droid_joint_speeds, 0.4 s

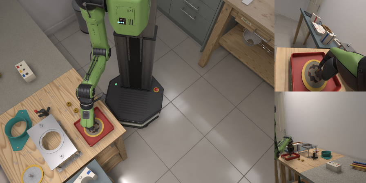R joints 4 -3 106 -72 -5, 506 -132 37, 1 0 -100, 100 7 1, 3, tips 16 34 124, 17 59 126, 7 45 63, -10 43 56. Torso joints 817. Base. Camera 808 159 1166, -43 -7 -90, -15 99 -1

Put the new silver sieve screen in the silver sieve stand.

[0.00, 0.00, 0.00, 0.00, 0.00, 0.80, -0.003, -0.026, 0.000, -0.003, 0.028, 0.000, 0.000, -0.001, 0.009, 0.000, -0.007, 0.014, 0.000, 0.000, 0.000, 0.000]
